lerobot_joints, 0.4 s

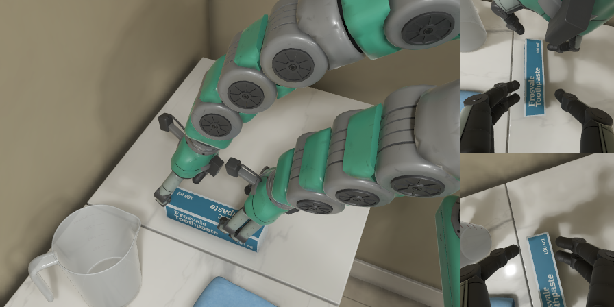R joints -4 7 -9 26 18 12 116, 642 -130 946, 34 -4 -94, -40 -91 -11, 53, tips 0 -36 137, 12 34 136, -12 34 136. L joints -31 3 -5 32 41 4 73, 525 -96 964, 45 -30 -84, -30 -94 18, 55, tips 0 37 145, 12 -35 146, -12 -35 146. Camera 452 365 1624, 13 -65 -75, -98 -19 0
{"right_j1.pos": -4.0, "right_j2.pos": 6.9, "right_j3.pos": -9.4, "right_j4.pos": 26.0, "right_j5.pos": 18.3, "right_j6.pos": 12.0, "right_j7.pos": 115.7, "right_grip.pos": 42, "right_thumb_x.pos": 0.0, "right_thumb_y.pos": -35.9, "right_thumb_z.pos": 137.4, "right_index_x.pos": 11.5, "right_index_y.pos": 34.3, "right_index_z.pos": 135.9, "right_middle_x.pos": -11.5, "right_middle_y.pos": 34.3, "right_middle_z.pos": 135.9, "left_j1.pos": -31.0, "left_j2.pos": 3.2, "left_j3.pos": -4.8, "left_j4.pos": 31.8, "left_j5.pos": 41.2, "left_j6.pos": 4.3, "left_j7.pos": 72.9, "left_grip.pos": 44, "left_thumb_x.pos": 0.0, "left_thumb_y.pos": 36.8, "left_thumb_z.pos": 145.3, "left_index_x.pos": 11.5, "left_index_y.pos": -35.5, "left_index_z.pos": 146.4, "left_middle_x.pos": -11.5, "left_middle_y.pos": -35.5, "left_middle_z.pos": 146.4}

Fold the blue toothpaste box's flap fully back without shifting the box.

{"right_j1.pos": -4.0, "right_j2.pos": 7.0, "right_j3.pos": -9.5, "right_j4.pos": 25.9, "right_j5.pos": 18.4, "right_j6.pos": 11.9, "right_j7.pos": 116.0, "right_grip.pos": 44, "right_thumb_x.pos": 0.0, "right_thumb_y.pos": -37.7, "right_thumb_z.pos": 136.1, "right_index_x.pos": 11.5, "right_index_y.pos": 36.1, "right_index_z.pos": 136.2, "right_middle_x.pos": -11.5, "right_middle_y.pos": 36.1, "right_middle_z.pos": 136.2, "left_j1.pos": -31.8, "left_j2.pos": 3.7, "left_j3.pos": -4.5, "left_j4.pos": 31.9, "left_j5.pos": 42.1, "left_j6.pos": 3.6, "left_j7.pos": 73.8, "left_grip.pos": 49, "left_thumb_x.pos": 0.0, "left_thumb_y.pos": 40.2, "left_thumb_z.pos": 145.6, "left_index_x.pos": 11.5, "left_index_y.pos": -39.1, "left_index_z.pos": 146.9, "left_middle_x.pos": -11.5, "left_middle_y.pos": -39.1, "left_middle_z.pos": 146.9}
